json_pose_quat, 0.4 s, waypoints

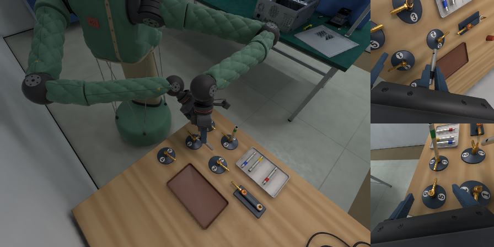R 434 579 62, 15 74 -66, 97 -25 -5, 96. L 588 588 127, 37 16 -91, 90 18 40, 12. Camera 946 575 735, -56 -10 -82, -20 98 2
{"right": {"position": [0.434, 0.579, 0.062], "rotation": [0.273, -0.727, -0.548, -0.312], "gripper": 0.096}, "left": {"position": [0.588, 0.588, 0.127], "rotation": [0.098, 0.612, 0.763, 0.182], "gripper": 0.012}}

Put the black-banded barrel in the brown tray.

{"right": {"position": [0.458, 0.580, 0.090], "rotation": [0.297, -0.767, -0.479, -0.306]}, "left": {"position": [0.659, 0.583, 0.103], "rotation": [-0.050, 0.689, 0.664, 0.284], "gripper": 0.000}}
